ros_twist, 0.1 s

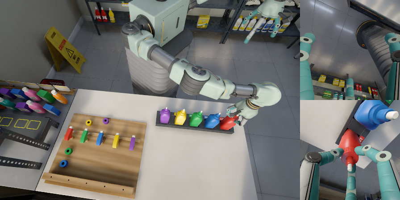R 638 -78 160, 0 0 -100, -62 78 0, 28, tips 0 -22 146, 21 7 145, -16 14 145. L 451 201 416, 0 0 -100, 0 -100 0, 142, tips 0 82 147, 71 -41 147, -71 -41 147. Base. Camera 526 -590 879, -34 34 -88, 72 69 -1

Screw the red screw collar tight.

right_twist: {linear: {x: -0.001, y: -0.002, z: 0.011}, angular: {x: 0.00, y: 0.00, z: 0.00}}
right_gripper: {position: 0.013}
right_thumb: {thumb_x: -0.010, thumb_y: -0.099, thumb_z: 0.050}
right_index: {index_x: 0.168, index_y: 0.022, index_z: 0.080}
right_middle: {middle_x: -0.093, middle_y: 0.130, middle_z: 0.080}
left_twist: {linear: {x: 0.000, y: 0.000, z: 0.000}, angular: {x: 0.00, y: 0.00, z: 0.00}}
left_gripper: {position: 0.142}
left_thumb: {thumb_x: 0.000, thumb_y: 0.000, thumb_z: 0.000}
left_index: {index_x: 0.000, index_y: 0.000, index_z: 0.000}
left_middle: {middle_x: 0.000, middle_y: 0.000, middle_z: 0.000}
cmd_vel: {linear: {x: 0.000, y: 0.000}, angular: {z: 0.00}}
